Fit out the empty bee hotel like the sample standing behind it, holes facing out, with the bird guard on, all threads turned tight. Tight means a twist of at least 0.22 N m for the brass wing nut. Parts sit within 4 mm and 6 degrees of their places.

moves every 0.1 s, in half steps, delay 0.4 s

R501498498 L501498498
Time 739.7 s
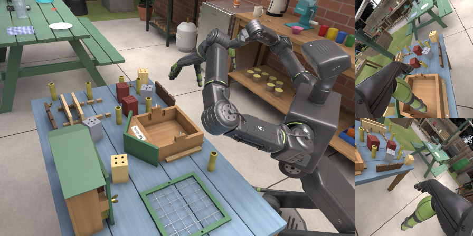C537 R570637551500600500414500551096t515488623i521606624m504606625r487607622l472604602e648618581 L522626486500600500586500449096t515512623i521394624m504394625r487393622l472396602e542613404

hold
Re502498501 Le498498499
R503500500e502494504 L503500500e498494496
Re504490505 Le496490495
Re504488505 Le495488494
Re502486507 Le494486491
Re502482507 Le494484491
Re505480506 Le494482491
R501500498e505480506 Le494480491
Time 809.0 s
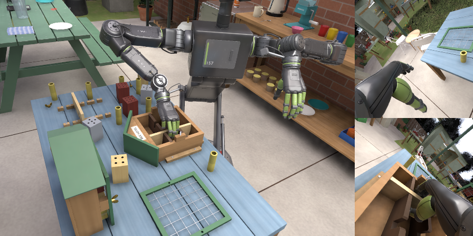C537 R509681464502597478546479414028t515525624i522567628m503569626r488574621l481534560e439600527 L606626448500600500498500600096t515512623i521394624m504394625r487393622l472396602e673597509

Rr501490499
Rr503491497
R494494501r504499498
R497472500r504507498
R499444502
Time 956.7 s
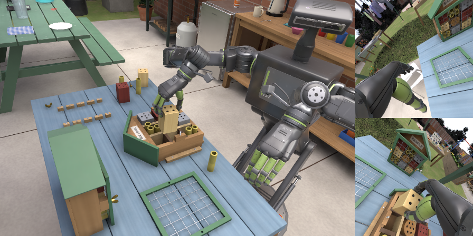C537 R506641448498600499411498454051t517514625i521580626m505580626r490540566l479539560e507622525 L567626371500600500573500569096t515512623i521394624m504394625r487393622l472396602e657596362

R505506504
R503504502
hold
hold
hold
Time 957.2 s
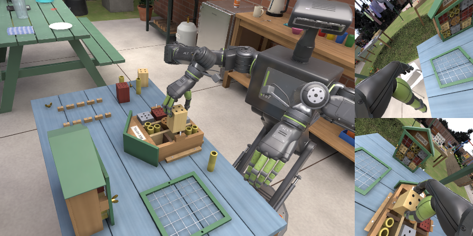C537 R513645453500600500413500451051t517514625i521580626m505580626r490540566l479539560e508620533 L567627371500600500573500569096t515512623i521394624m504394625r487393622l472396602e657596362

R503498500
hold
R502498501
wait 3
R498510506503494500500
R496524509504490498500
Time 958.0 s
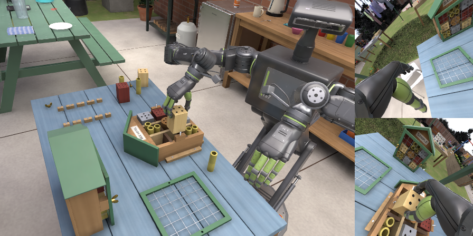C537 R513646453500600500413500451051t517514625i521580626m505580626r490540566l479539560e508621533 L567626371500600500573500569096t515512623i521394624m504394625r487393622l472396602e657596362

R498532506
R502534501
R504530498
R504526498
R503514500
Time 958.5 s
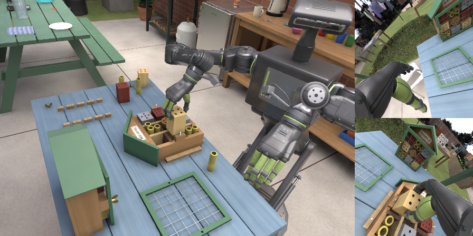C537 R512649455501600502415502447051t517514625i521580626m505580626r490540566l479539560e508622536 L567626371500600500573500569096t515512623i521394624m504394625r487393622l472396602e657596362

hold
hold
hold
hold
hold
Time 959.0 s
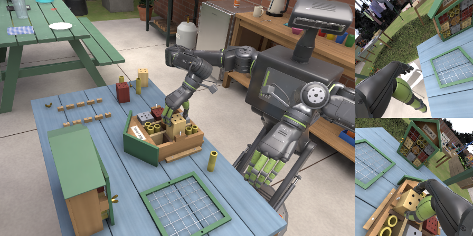C537 R512656454501600502415502447051t517514625i521580626m505580626r490540566l479539560e509625537 L567626371500600500573500569096t515512623i521394624m504394625r487393622l472396602e657596362

R501496498
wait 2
R502496501
hold
R502508501
R503528502502500501500
R502544504
R500554503
R502552501
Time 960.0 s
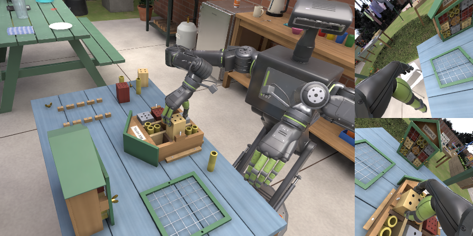C537 R512656454501600502415502447051t517514625i521580626m505580626r490540566l479539560e509625537 L567626371500600500573500569096t515512623i521394624m504394625r487393622l472396602e657596362

R503546502
R502530501
R502512501
Ri500503500m499503500
Ri500505500m498505500
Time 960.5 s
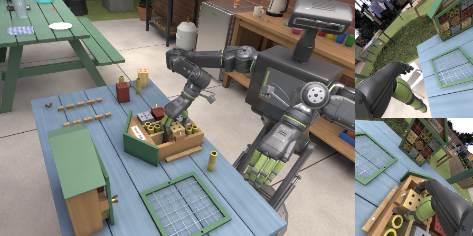C537 R512668454501600503415502447051t517514625i521580626m505580626r490540566l479539560e510630539 L567626371500600500573500569096t515512623i521394624m504394625r487393622l472396602e657596362

Ri500506500m498507499
Rt500505500i500501500m500502500
Rt500498500i500497500m501496500
R499506502t500496500i500499500m501497500
Rt500495500i500501500m501500500
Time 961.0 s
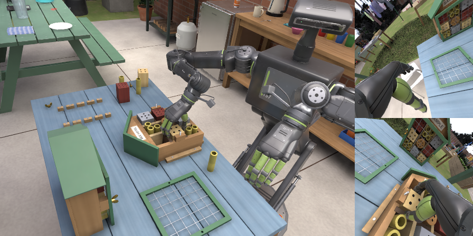C537 R512671454500600502415501447052t517514625i521582625m504582625r490540566l479539560e511631540 L567626371500600500573500569096t515512623i521394624m504394625r487393622l472396602e656596362

hold
hold
R504492505
R502466507t500497500i500503501m500501501
R487454528500502500500t500499500e502468527
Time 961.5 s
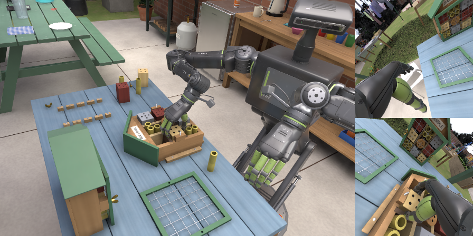C537 R512671454500600502415501447055t517512625i521581625m504582625r490540566l479539560e511631540 L567627371500600500573500569096t515512623i521394624m504394625r487393622l472396602e656596362

R468464566i501499500
R453480598500504500500t499500500i502499500m501500500
R445490612500504500500t498500499
R444496610498504499500t498501499
R441498608499506502500
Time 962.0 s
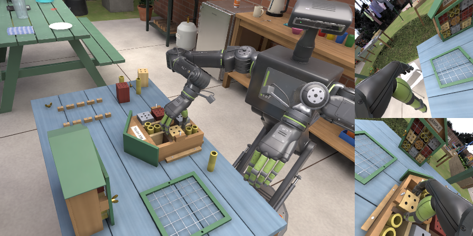C537 R512667455501600502415502447060t517509625i521584626m505584625r490540566l479539560e511628542 L567627371500600500573500569096t515512623i521394624m504394625r487393622l472396602e657596362

R436498604499506502500i501500500m501500500
R431496601
R428496598499504502500
R423496598499506502500e546476532
R421496594e533488523
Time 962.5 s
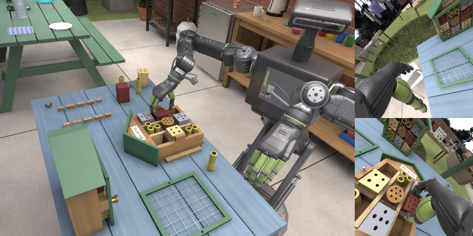C537 R497664484501600502413502451059t515510624i523584626m505584626r490540566l479539560e527615572 L567626371500600500573500569096t515512623i521394624m504394625r487393622l472396602e657596362

R420496590499504502500
R418498588500506503500
R416498587502506501500
R416496584500504500500
R417496580499504502500
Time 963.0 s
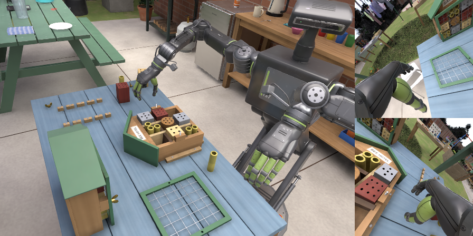C537 R476663511501600501411501454059t515510624i524584626m506584626r490540566l479539560e541606584 L567626371500600500573500569096t515512623i521394624m504394625r487393622l472396602e657596362

R429496567
R450496550500502503500
R471496528
R488496513502502501500
R496496505
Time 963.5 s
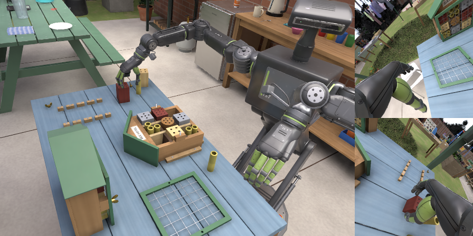C537 R453663534501600500409501458059t515510624i524584626m506584626r490540566l479539560e539607583 L567626371500600500573500569096t515512623i521394624m504394625r487393622l472396602e657596362

hold
R502498501
hold
hold
hold
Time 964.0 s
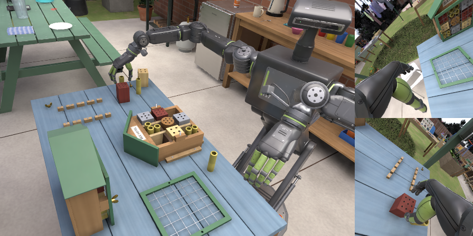C537 R445663542500600500408500460059t515510624i524584626m506584626r490540566l479539560e536609581 L567626371500600500573500569096t515512623i521394624m504394625r487393622l472396602e657596362

hold
hold
hold
R504496498
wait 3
R506518499t500497500i500503500m500503500
R507540498
R505546496
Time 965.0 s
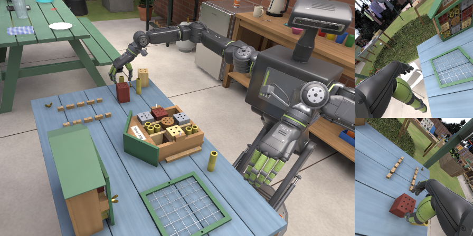C537 R445663542500600500408500460059t515510624i524584626m506584626r490540566l479539560e536609581 L567626371500600500573500569096t515512623i521394624m504394625r487393622l472396602e657596362

R504538498
R503522500
R503508500
hold
hold
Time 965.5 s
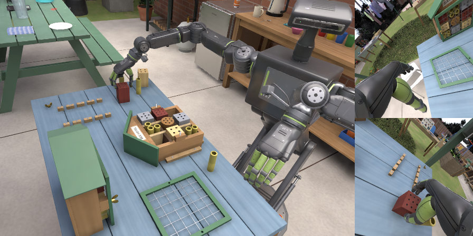C537 R446671541500600500408500460064t515507624i524586626m506587626r490540566l479539560e536609580 L567626371500600500573500569096t515512623i521394624m504394625r487393622l472396602e657596362

hold
Rt502511500i497495500m498495500
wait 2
Rt501505500i499497499m499497499
Rt501507500i499496499m499496499
Ri499495499m498495499
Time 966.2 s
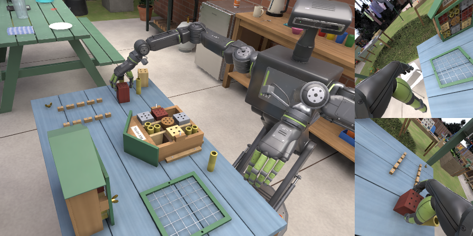C537 R446674541500600500408500460062t515509624i523586626m506586626r490540566l479539560e535609580 L567626371500600500573500569096t515512623i521394624m504394625r487393622l472396602e657596362

Ri500494499m499494499
Ri501493499
Ri501492500m501494499
Rm502495499
hold
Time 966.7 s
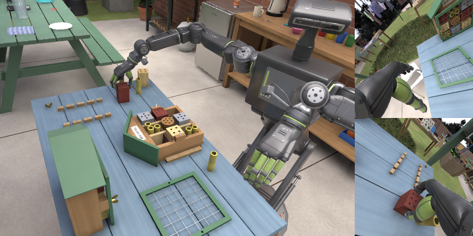C537 R446674541500600500408500460052t517515625i520583625m503582625r490540566l479539560e535609580 L567626371500600500573500569096t515512623i521394624m504394625r487393622l472396602e657596362

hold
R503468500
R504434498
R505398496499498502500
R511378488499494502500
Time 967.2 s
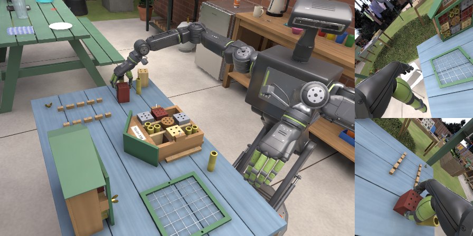C537 R446674541500600500408500460052t517514625i521581625m504581625r490540566l479539560e535609580 L567626371500600500573500569096t515512623i521394624m504394625r487393622l472396602e657596362

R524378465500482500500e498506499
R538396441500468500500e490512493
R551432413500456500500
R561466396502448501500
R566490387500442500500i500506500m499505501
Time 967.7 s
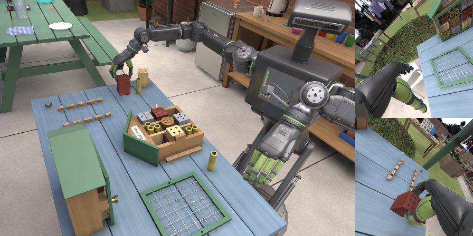C537 R446655540500600500409500458052t517513625i521580625m505580625r490540566l479539560e537608581 L567626371500600500573500569096t515512623i521394624m504394625r487393622l472396602e657596362

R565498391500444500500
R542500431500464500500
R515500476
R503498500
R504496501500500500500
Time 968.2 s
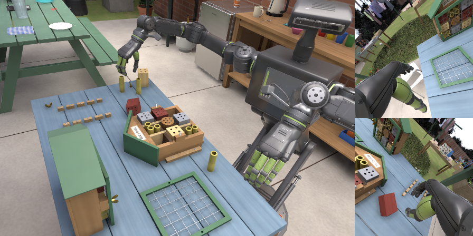C537 R459640517499600500433500425040t517521625i521576625m505577624r490540566l479539560e533610578 L567626371500600500573500569096t515512623i521394624m504394625r487393622l472396602e657596362

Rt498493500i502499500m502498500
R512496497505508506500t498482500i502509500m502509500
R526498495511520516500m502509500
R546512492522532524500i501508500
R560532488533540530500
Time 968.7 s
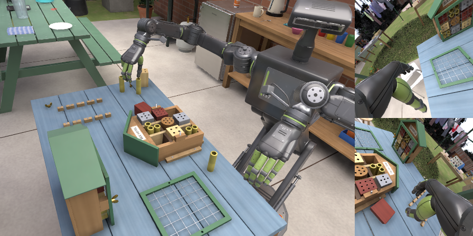C537 R465640508499600501446500416045t517522625i521581625m504582625r490540566l479539560e531611576 L567626371500600500573500569096t515512623i521394624m504394625r487393622l472396602e657596362

R552564487529538527500
R536596489521530521500
R519602495513518512500
R510582497
R504552501
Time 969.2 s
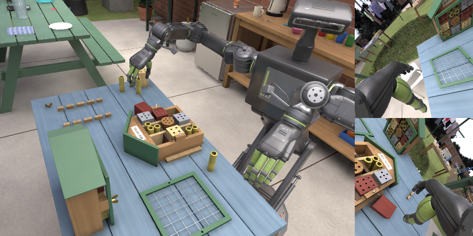C537 R473644507485597518430502429071t515504625i524590625m506590625r490540566l479539560e535609580 L567626371500600500573500569096t515512623i521394624m504394625r487393622l472396602e657596362

R503526502
R502512501
R501504498
hold
hold
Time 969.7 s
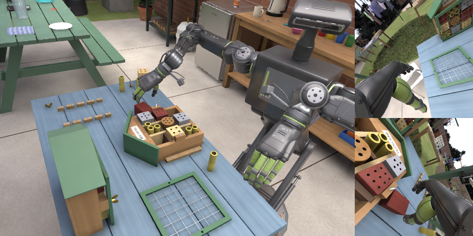C537 R477665506478593531420501440071t515504625i524590625m506590625r490540566l479539560e533610578 L567626371500600500573500569096t515512623i521394624m504394625r487393622l472396602e656596362

hold
R503518502500496500500t500501500i500498500m500499500
R503538502500490500500t500507500i500495500m500496500r500500499l500500499
R503546502500490500500t500504500i500497500m500498500
R504546501499494502500t499500500i500500501r499500500l501500500
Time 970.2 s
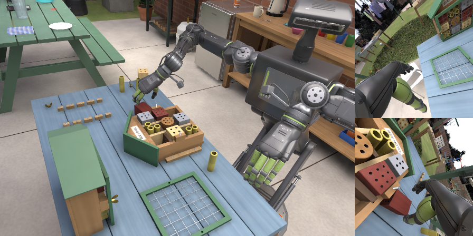C537 R477667506478593531420501440071t515504625i524590625m506590625r490540566l479539560e532610577 L567626371500600500573500569096t515512623i521394624m504394625r487393622l472396602e656596362

R503548500i500502500r500500501l500500501
R503546500
R502538501t500499500
R503532500
R503520500
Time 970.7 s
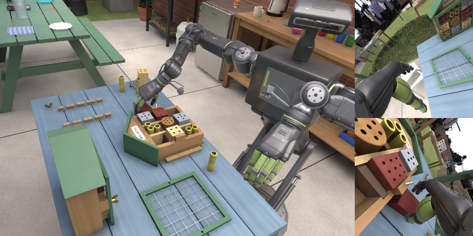C537 R477678507476593529424501435066t515507625i524588626m506588625r490540566l479539559e532611577 L567626371500600500573500569096t515512623i521394624m504394625r487393622l472396602e656596362

hold
hold
hold
Rt502513500i497493500m498494500
hold
